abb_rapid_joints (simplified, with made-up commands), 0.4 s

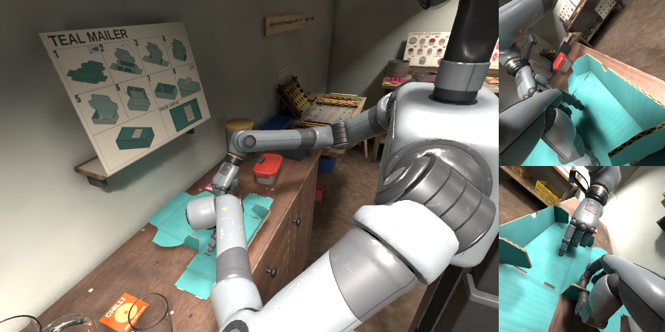R joints 34 40 -38 94 74 -64 -44, 585 -107 39, 9 0 -100, 19 98 2, 0, tips 17 40 106, 25 53 109, 6 44 65, -13 41 58. L joints 33 44 -53 107 63 -49 -39, 528 34 19, 26 -3 -97, -3 100 -4, 58, tips 14 4 124, 28 -97 125, 6 -44 73, -13 -41 66. Torso joints 662. Base. Camera 155 559 626, 39 -78 -49, -90 -43 -4
T_ROB_R: MoveAbsJ [34.3,40.3,-37.9,93.9,74.0,-64.2,-43.5], v10, fine, tool0;
T_ROB_R: g_MoveTo 0.0;
T_ROB_R: Set_thumb [17.4,39.5,106.3];
T_ROB_R: Set_index [24.5,53.3,108.5];
T_ROB_R: Set_middle [5.6,44.0,65.3];
T_ROB_R: Set_ring [-13.4,41.1,58.0];
T_ROB_L: MoveAbsJ [33.3,44.2,-53.1,107.4,63.2,-49.1,-38.5], v10, fine, tool0;
T_ROB_L: g_MoveTo 58.0;
T_ROB_L: Set_thumb [13.9,4.2,123.6];
T_ROB_L: Set_index [28.2,-96.9,125.2];
T_ROB_L: Set_middle [5.6,-43.7,73.5];
T_ROB_L: Set_ring [-13.2,-40.8,65.9];
Set_torso [661.7];
Set_base [0.0,0.0,0.0];

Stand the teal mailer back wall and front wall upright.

T_ROB_R: MoveAbsJ [28.8,43.9,-37.3,103.8,69.6,-61.7,-40.5], v100, fine, tool0;
T_ROB_R: Set_thumb [20.6,54.6,97.1];
T_ROB_R: Set_index [23.5,36.4,95.6];
T_ROB_R: Set_middle [5.6,44.5,63.6];
T_ROB_R: Set_ring [-13.3,41.6,57.5];
T_ROB_L: MoveAbsJ [33.1,43.2,-54.3,105.1,62.3,-48.9,-38.9], v30, fine, tool0;
T_ROB_L: g_MoveTo 59.1;
T_ROB_L: Set_thumb [16.7,4.8,123.6];
T_ROB_L: Set_index [28.1,-97.2,125.5];
T_ROB_L: Set_middle [5.6,-43.7,73.1];
T_ROB_L: Set_ring [-13.2,-40.8,65.1];
Set_torso [660.6];
